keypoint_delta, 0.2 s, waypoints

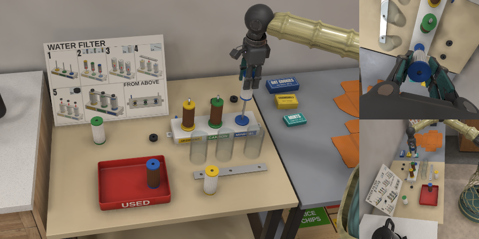R 252 905 1130, 0 100 -1, -17 1 99, 38. Camera 1132, 2 70 72, 100 -2 0

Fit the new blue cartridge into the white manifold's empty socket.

R500521499498499509501499490
